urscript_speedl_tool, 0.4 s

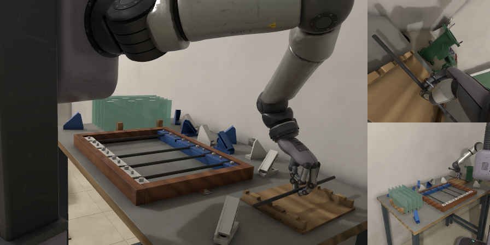R 278 274 645, 0 100 0, 56 0 -83, 4, tips 12 30 104, 20 46 106, 5 47 105, -8 34 51. Base. Camera 1113, 2 22 98, 100 -7 0

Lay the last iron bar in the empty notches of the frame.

speedl(in_tool([0.000, 0.002, -0.003, 0.00, 0.00, 0.00]), a=5)
rq_move(255)
set_thumb([0.000, 0.002, 0.000])
set_index([0.000, 0.000, 0.000])
set_middle([0.000, 0.000, 0.000])
set_ring([0.000, 0.000, -0.004])
set_base([0.000, 0.000, 0.000])
